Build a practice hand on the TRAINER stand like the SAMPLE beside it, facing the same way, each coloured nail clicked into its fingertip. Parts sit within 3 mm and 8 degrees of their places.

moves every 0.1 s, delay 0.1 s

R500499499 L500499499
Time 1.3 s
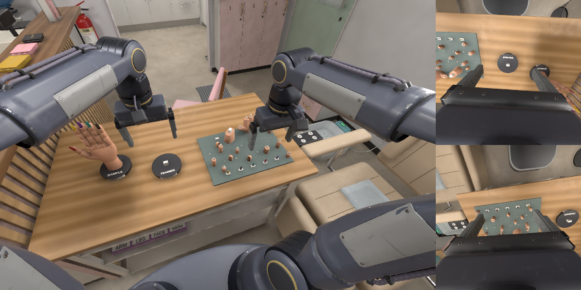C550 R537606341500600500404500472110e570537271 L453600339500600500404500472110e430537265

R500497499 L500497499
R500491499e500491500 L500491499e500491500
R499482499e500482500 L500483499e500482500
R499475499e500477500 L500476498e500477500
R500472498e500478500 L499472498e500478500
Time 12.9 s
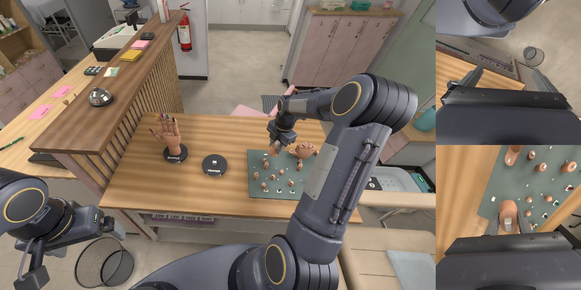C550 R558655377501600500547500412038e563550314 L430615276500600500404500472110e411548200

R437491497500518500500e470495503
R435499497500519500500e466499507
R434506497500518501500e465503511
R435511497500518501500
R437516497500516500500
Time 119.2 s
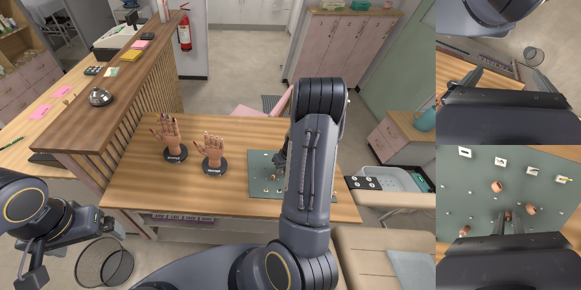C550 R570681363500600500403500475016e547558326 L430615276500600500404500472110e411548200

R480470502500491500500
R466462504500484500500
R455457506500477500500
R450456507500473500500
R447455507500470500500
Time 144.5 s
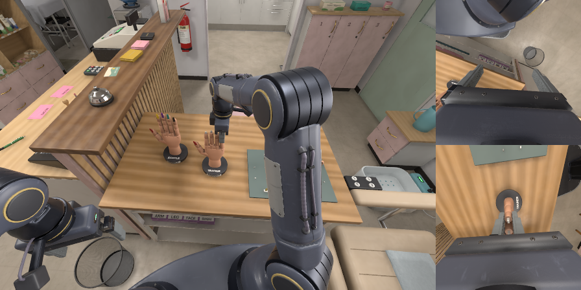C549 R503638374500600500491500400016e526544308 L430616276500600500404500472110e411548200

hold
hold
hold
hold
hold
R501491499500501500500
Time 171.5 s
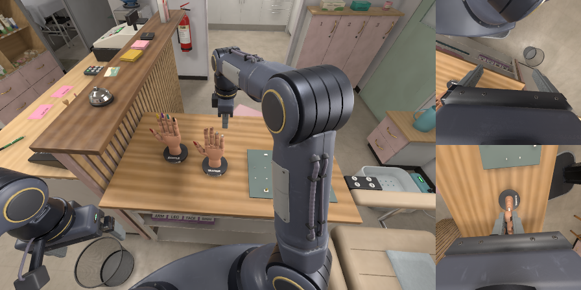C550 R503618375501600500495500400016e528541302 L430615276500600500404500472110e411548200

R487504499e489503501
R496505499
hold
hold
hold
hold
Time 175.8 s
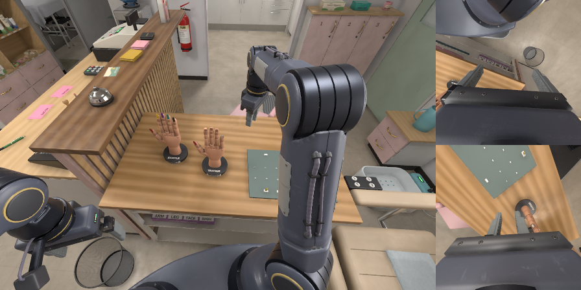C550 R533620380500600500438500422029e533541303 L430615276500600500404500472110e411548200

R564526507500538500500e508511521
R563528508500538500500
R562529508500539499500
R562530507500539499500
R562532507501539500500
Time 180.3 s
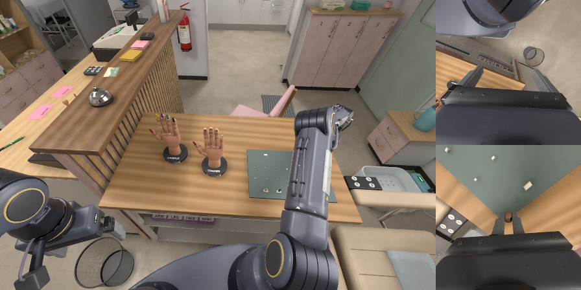C550 R616677391500600500422500562016e564589342 L430616275500600500404500472110e410548200

R448464492500473500500
R442463491500468500500
R439464490499464500500
R440466490499462500500
R437465490499458500500e474464470
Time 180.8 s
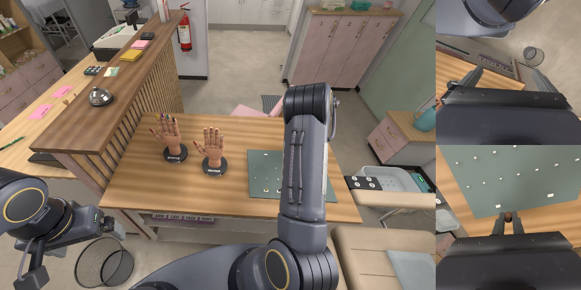C550 R587659387500600500401500511016e548565333 L430615275500600500404500472110e411548200

R437466490500457500500e477468469
R439467490500458500500e483472470
R439467490499457501500e488476470
R438468490499457500500
R439470491500460500500
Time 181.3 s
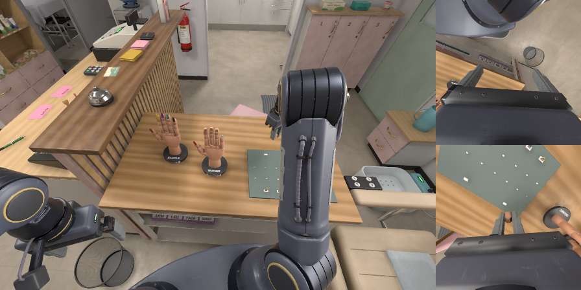C550 R557643382500600500418500443016e537548316 L430615276500600500404500472110e411548200

R436469491500461500500
R438470490499464500500
R437472490500467501500
R439475490500472501500e485496490
R446480491500481500500
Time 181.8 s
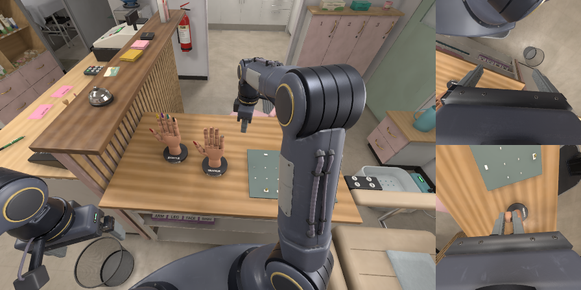C550 R520625377500600500480500402016e533541304 L430615276500600500404500472110e411548200

R455487492500489500500
R471497495
R485504497
R495505499
hold
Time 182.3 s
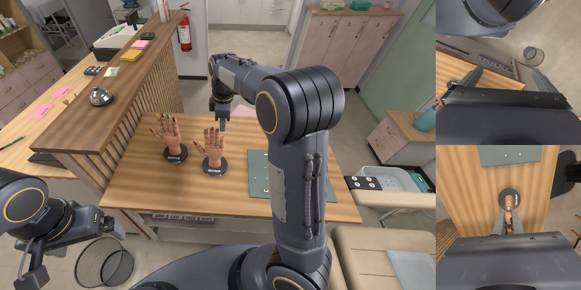C550 R503622374501600500494500400016e526541303 L430615276500600500404500472110e411548200

hold
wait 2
R501500499
R502500498
R503500498
hold
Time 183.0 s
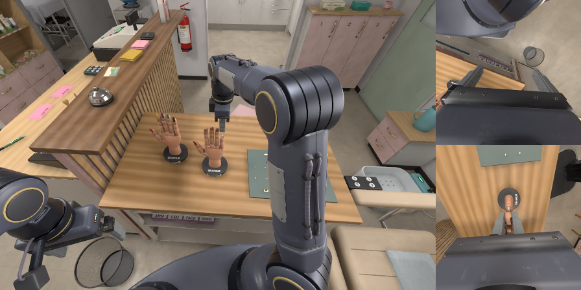C550 R503623374500600500494500400016e526542303 L430615276500600500404500472110e411548200

hold
hold
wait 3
R500505499500499500500
R500511499500498500500
R500516499
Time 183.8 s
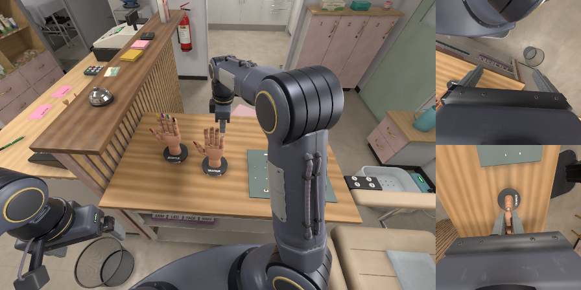C549 R503625374501600500495500400016e526542303 L430615276500600500404500472110e411548200

R500517499
R501515499
R501511499
R501506499
hold
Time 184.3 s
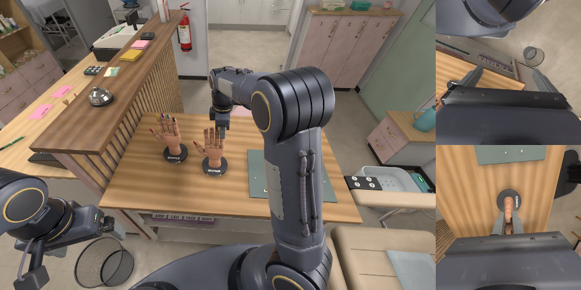C550 R503632374501600500496500400016e525543305 L430615276500600500404500472110e411548200

hold
R501501499500500500513
hold
hold
hold
hold
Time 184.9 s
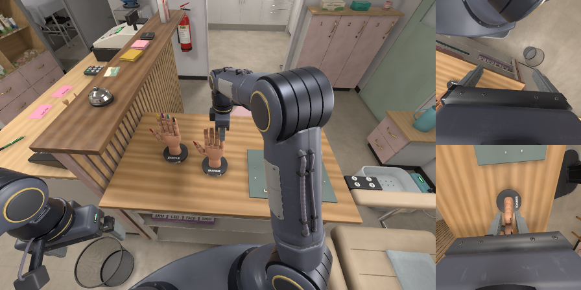C550 R503633374501600500496500400029e525543306 L430615276500600500404500472110e411548200

hold
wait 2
R501492499
R502483499
R507474495
R514473489500500500487e512490484
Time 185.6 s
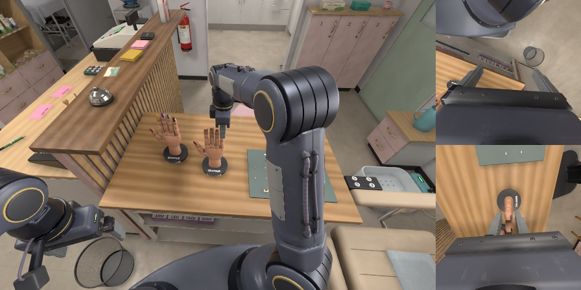C550 R504628374500600500496500400029e526542304 L430615275500600500404500472110e411548200

R528483480
R539499472
R546513467
R547524467500501500500
R545532468
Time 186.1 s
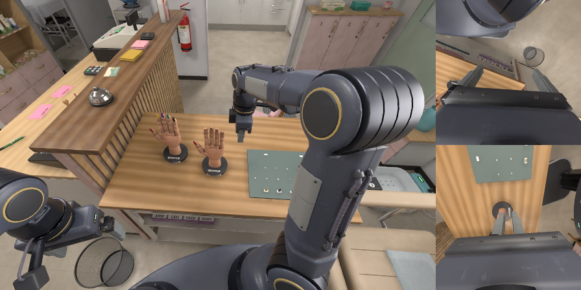C549 R521626362500600500496500400016e539536294 L430615276500600500404500472110e411548200

R542536470
R539539472
R536543474e507501504
R532548477499501500500e498504514
R527549481e494508524
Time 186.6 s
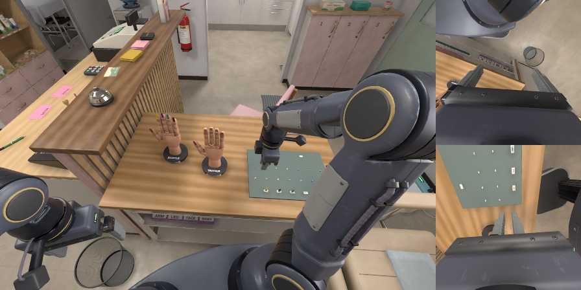C549 R542648347500600500495500400016e550535290 L430615276500600500404500472110e411548201

R518544487500500500500e493510528
R511537492e493511529
R505527496
R502516498
R500507499
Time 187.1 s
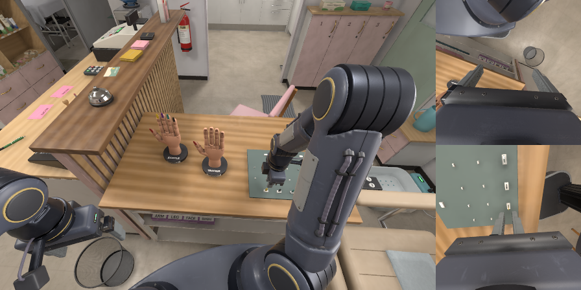C550 R549668342500600499494499400016e547540303 L430615276500600500404500472110e411548200

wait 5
R500499500
hold
R500499500
hold
hold
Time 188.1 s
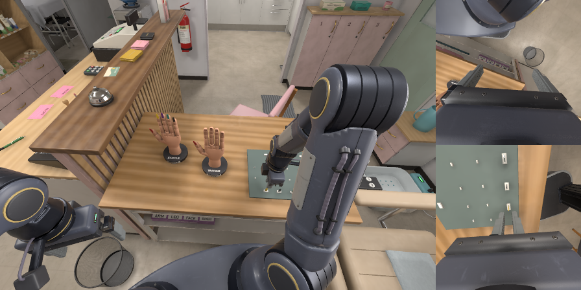C549 R549669342500600500494500400016e546541305 L430615276500600500404500472110e411548200

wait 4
R500505499
R500511499
R500517499
R500521499500501500500
R500518499
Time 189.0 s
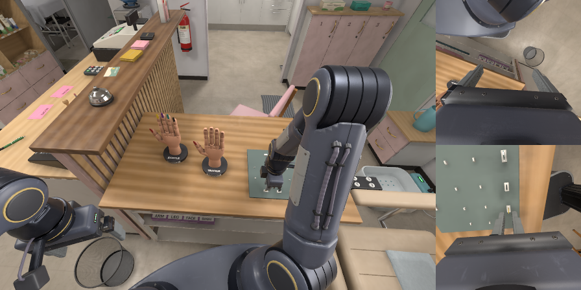C549 R549674342500600500494500400016e546544309 L430615276500600500404500472110e411548200

R500512499
hold
hold
hold
R501500499501500500484
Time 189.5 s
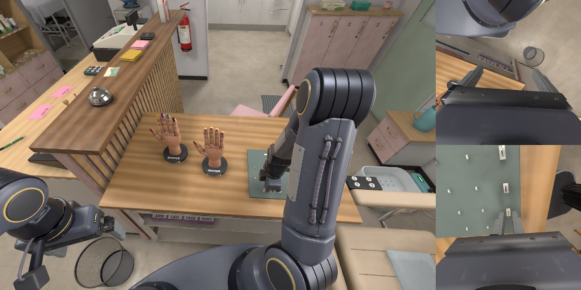C549 R549679342500600500494500400016e546547314 L430615276500600500404500472110e411548200

hold
R500499499500500500500
hold
hold
R500500500
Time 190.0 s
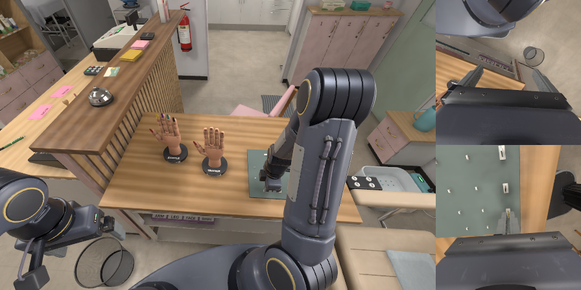C549 R549679342500600500494500400002e546547314 L430615276500600500404500472110e411548200

hold
hold
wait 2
R500491500
R499480501
R491465504
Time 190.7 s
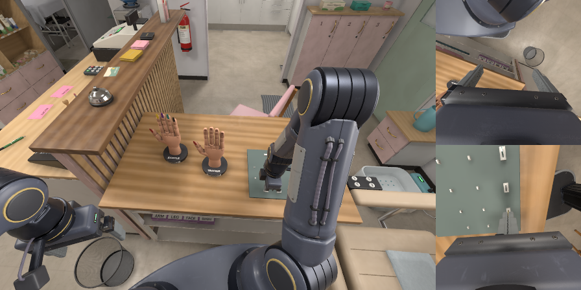C550 R549676342500600500494500400001e545546313 L430615276500600500404500472110e411548200

R481452508
R471447514500499500500e493482463
R465447518e493487470
R460448520e492491479
R457450521
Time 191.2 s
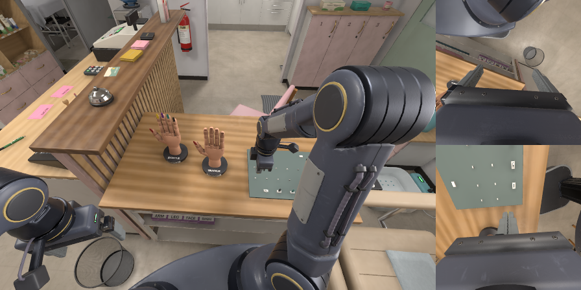C549 R535651349500600500494500400001e544537296 L430615276500600500404500472110e411548201

R455453522
R452453524
R451455525500499500500
R450457525
R450462525
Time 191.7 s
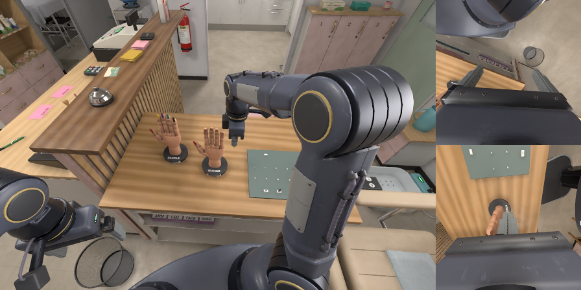C549 R511626362500600500495500400001e536536293 L430616276500600500404500472110e411548201

R451466524e466512516
R458474521e469514516
R465484517e475514516
R478496511e484511512
R490505505e491506507
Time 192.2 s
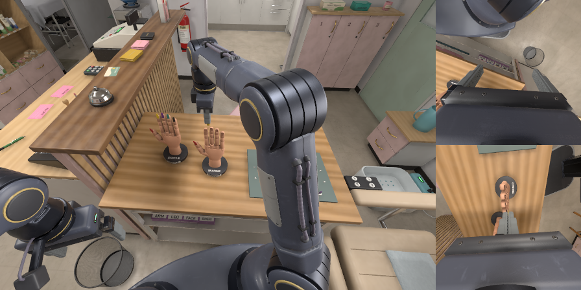C550 R488612373501600500495500400001e520542301 L430615276500600500404500472110e411548200

R497505501
hold
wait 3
R502500499
hold
hold
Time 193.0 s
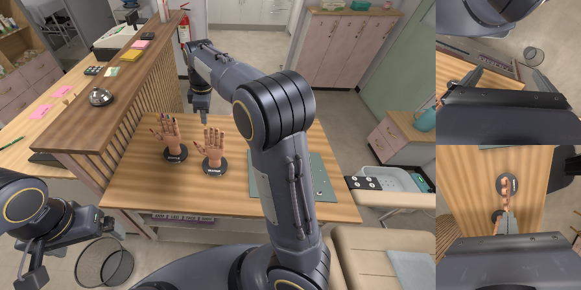C550 R487614374500600500495500400001e518544303 L430615276500600500404500472110e411548200

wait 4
R501503499
R501507499
R500508499500501500500
R500507499
R501507499
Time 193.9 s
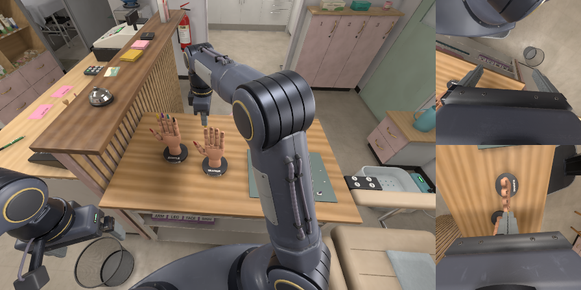C550 R487616374500600500495500400001e518544303 L430615276500600500404500472110e411548200

R501508499
R501506500
R501505501
R501506501
R501508500
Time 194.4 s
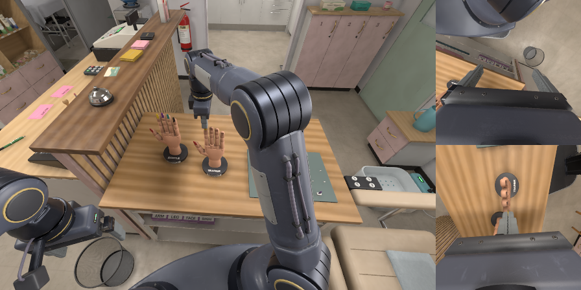C550 R487620374500600500494500400001e517544304 L430615276500600500404500472110e411548200

R501508499
R501509498
R501508498
hold
R502505499
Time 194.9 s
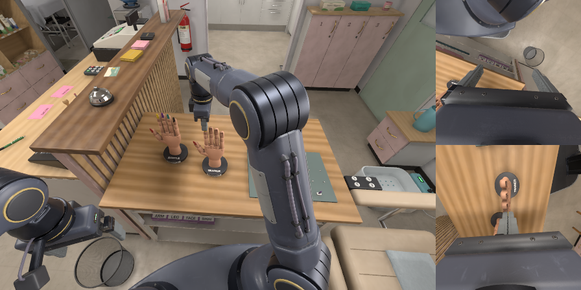C549 R487623374500600501494501400001e517545305 L430616276500600500404500472110e411548201

hold
hold
R502502499
R502499499
R502497499
R501494499
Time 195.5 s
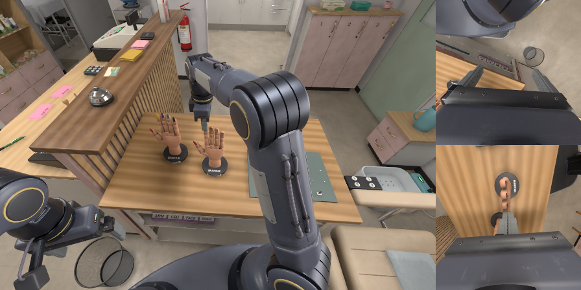C550 R487622374500600500494500400001e517545304 L430615276500600500404500472110e411548200

hold
hold
hold
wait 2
R501502499
R501505499500500501515
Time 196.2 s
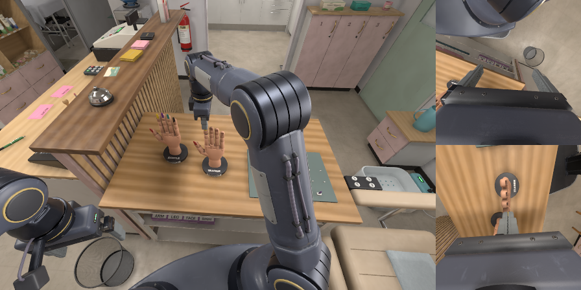C550 R487621374500600500494500400001e517544304 L430615276500600500404500472110e411548200

R501505500
R501501500500500500500
hold
hold
hold
